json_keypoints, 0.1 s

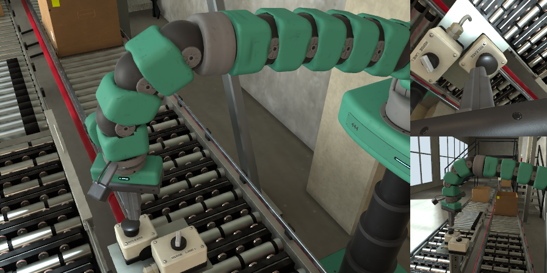R 765 -7 1053, -1 0 -100, 85 -53 0, 0. Camera 883 508 1622, -36 -71 -61, -89 45 0
{"arm": {"points": [765.3, -6.5, 1173.4, 756.2, -1.5, 1053.4, 773.1, -12.1, 1053.3]}}

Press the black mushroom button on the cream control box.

{"arm": {"points": [774.5, -16.2, 1159.7, 765.4, -11.3, 1039.7, 782.6, -22.1, 1039.7]}}
